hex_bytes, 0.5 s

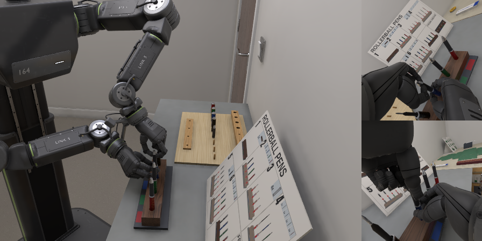R -65 544 719, 83 53 17, 19 0 -98, 6, tips 14 28 105, 19 46 106, 6 48 104, -8 36 47, -18 35 43. L -65 499 723, 6 100 3, -90 4 43, 0, tips 17 -31 90, 15 -50 91, 6 -38 53, -8 -36 47, -18 -35 43. Base. Camera 616, 1 46 89, 100 -2 0

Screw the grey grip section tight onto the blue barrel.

81C7FE82C800800800FFF80172684E80C86A82580A85E8278008008008008008008007FB7E3800800800FDF8008D48867D5727886800800800800800800800800800800800800
